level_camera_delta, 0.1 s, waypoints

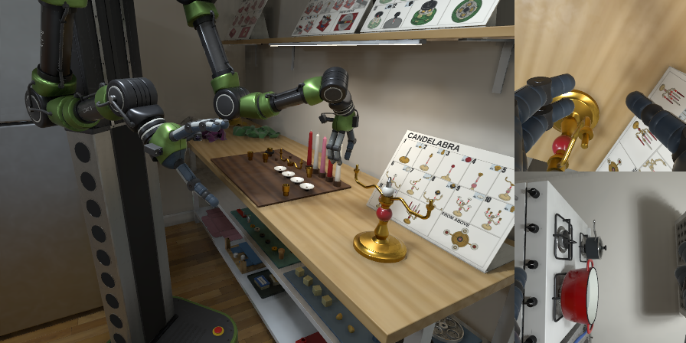R -76 193 541, 81 14 -56, 12 -99 -8, 126, tips 0 -75 146, 12 74 147, -12 74 147. L 264 320 962, 1 100 -2, 71 1 70, 44, tips 0 31 146, 12 -30 147, -12 -30 146. Base. Camera 535, 0 36 93, 100 0 0

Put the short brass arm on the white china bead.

R500500499t500500500i500500500m500500500 L473512544500475500499t500500499i500500500m500500500 B500500500
